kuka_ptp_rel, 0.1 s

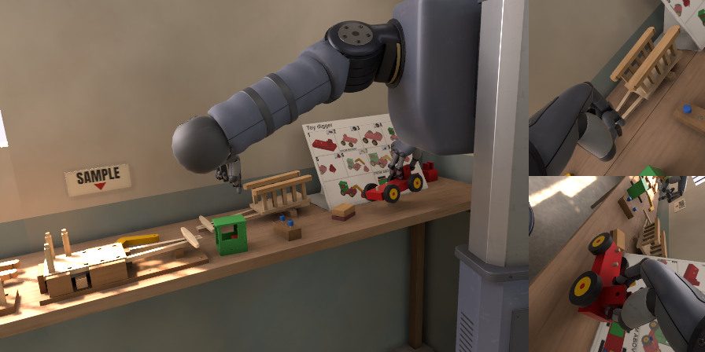R joints 46 33 -56 94 79 -66 -70, 522 -68 105, 31 6 -95, -29 95 -4, 24, tips 14 27 124, 24 64 125, 7 67 126, -10 43 56, -22 42 51. L joints -47 57 38 117 71 -45 -2, 387 456 134, 10 -11 -99, -99 9 -10, 0, tips 21 -44 80, 18 -47 124, 6 -43 75, -10 -40 66, -22 -39 60. Torso joints 760. Base. Camera -732 455 443, 97 -6 -24, -8 -99 -7

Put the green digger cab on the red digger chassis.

R: PTP_REL {A1 0.37, A2 -0.89, A3 -0.04, A4 -2.35, A5 1.51, A6 -1.18, A7 -1.53}
R: GRIP(9.0)
L: PTP_REL {A1 -0.11, A2 -0.11, A3 0.23, A4 -0.10, A5 0.27, A6 -0.06, A7 -0.36}
